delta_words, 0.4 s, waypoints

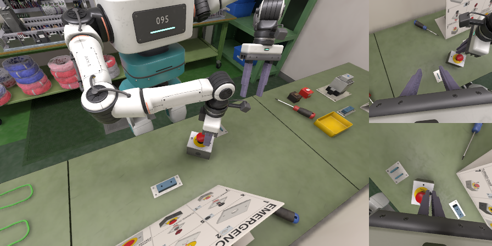R 103 521 358, -1 100 0, -25 0 -97, 8. L 263 387 486, -1 93 -38, -98 -9 -19, 58. Base. Camera 638, 2 76 65, 100 -3 0

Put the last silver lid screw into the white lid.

R right 22 down 16 away 21 tipnear 1 close 8 L right 0 tipaway 0 B500500500
